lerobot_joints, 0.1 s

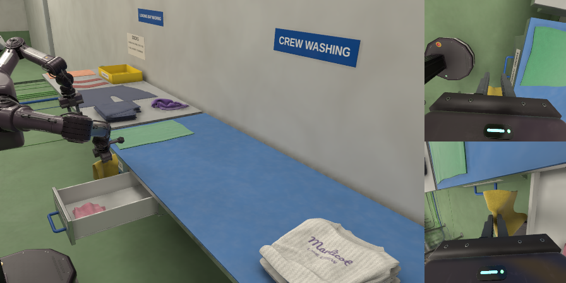R joints 89 54 -112 114 -32 1 146, 463 -68 846, 19 58 -79, 5 -81 -59, 8. L joints 134 49 -122 127 -73 16 73, 417 193 991, 14 0 -99, 99 -2 14, 25. Torso joints 686. Base. Camera -20 -1670 1629, 53 75 -39, 82 -57 2
{"right_j1.pos": 89.1, "right_j2.pos": 54.1, "right_j3.pos": -112.4, "right_j4.pos": 113.8, "right_j5.pos": -32.0, "right_j6.pos": 0.7, "right_j7.pos": 145.9, "right_grip.pos": 7, "left_j1.pos": 133.9, "left_j2.pos": 48.6, "left_j3.pos": -122.1, "left_j4.pos": 127.0, "left_j5.pos": -72.8, "left_j6.pos": 15.7, "left_j7.pos": 73.0, "left_grip.pos": 23, "t1.pos": 686.3, "forward.pos": 0.0, "left.pos": 0.0, "turn_left.pos": 0.0}

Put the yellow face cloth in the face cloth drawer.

{"right_j1.pos": 84.9, "right_j2.pos": 58.6, "right_j3.pos": -113.4, "right_j4.pos": 111.0, "right_j5.pos": -25.8, "right_j6.pos": 6.8, "right_j7.pos": 139.0, "right_grip.pos": 5, "left_j1.pos": 133.9, "left_j2.pos": 48.6, "left_j3.pos": -122.2, "left_j4.pos": 127.0, "left_j5.pos": -72.8, "left_j6.pos": 15.7, "left_j7.pos": 73.0, "left_grip.pos": 23, "t1.pos": 686.4, "forward.pos": 0.2, "left.pos": 0.0, "turn_left.pos": 0.0}
